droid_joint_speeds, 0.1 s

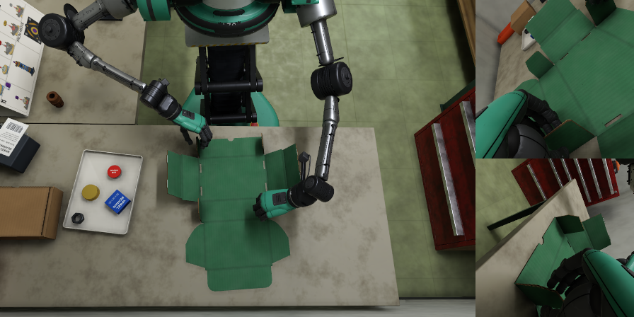R joints 30 69 -46 134 63 -44 -43, 391 -124 60, 44 0 -90, 1 100 0, 23, tips 15 28 124, 21 65 125, 4 66 125, -12 66 122, -28 68 109. L joints 67 17 -44 50 80 -80 -75, 620 91 56, 7 0 -100, 1 100 0, 23, tips 15 -28 125, 21 -66 125, 4 -65 125, -13 -66 122, -27 -69 109. Torso joints 235. Base. Camera 831 -54 1111, -33 5 -94, 8 100 3

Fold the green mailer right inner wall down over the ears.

[0.00, 0.00, 0.00, 0.00, 0.00, 0.00, 0.00, 0.79, 0.001, 0.029, 0.000, 0.000, -0.010, 0.010, 0.000, -0.021, 0.010, 0.002, -0.028, 0.003, 0.004, -0.031, -0.001, 0.00, 0.00, 0.00, 0.00, 0.00, 0.00, 0.00, 0.80, -0.003, -0.034, 0.001, 0.000, 0.031, 0.000, 0.000, 0.032, -0.001, 0.000, 0.040, 0.000, 0.001, 0.033, -0.003, 0.000, 0.000, 0.000, 0.00]
